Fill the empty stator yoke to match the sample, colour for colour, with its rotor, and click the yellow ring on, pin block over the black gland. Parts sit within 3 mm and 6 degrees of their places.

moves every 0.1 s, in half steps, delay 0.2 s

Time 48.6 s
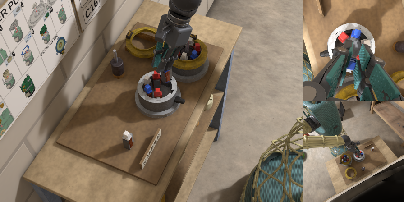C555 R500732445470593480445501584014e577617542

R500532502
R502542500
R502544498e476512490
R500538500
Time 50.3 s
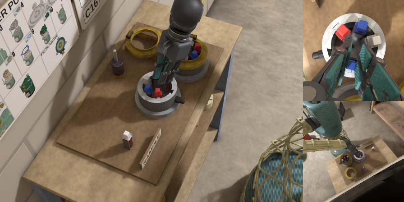C555 R500746446470593480445500584017e569621539

hold
R500488498
R500476498
R496462490500498500500
R488458480500494500513e505498503
R472470456500486500500e476510488
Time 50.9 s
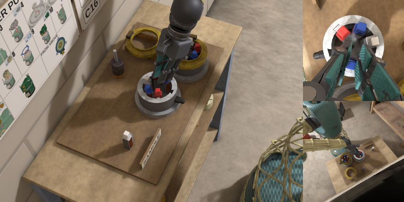C555 R500743445470593480445500583017e572619539

R456488432500480498500e448518466
R445502414502474498500e429528451
R442506406502472500500e422538446
R442510408500472500500e422542446
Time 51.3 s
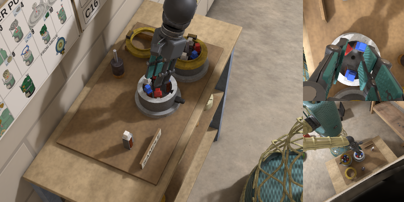C555 R493738434474594477435501576030e562622532

R442514408500470500500e424548446
R442518410500470502500e426552443
R445520416500474502500e434552444
R459516434500480500500
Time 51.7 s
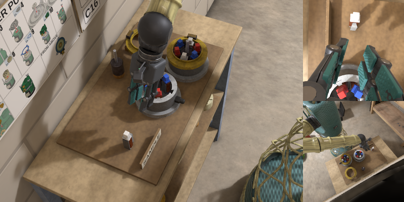C555 R482740417479594473422501562030e549630523

R472512454498486500500
R486504478498492502500
hold
hold
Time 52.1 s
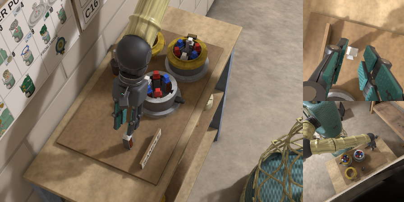C555 R472743402484594471413501549030e537639513

hold
hold
hold
R500500502
hold
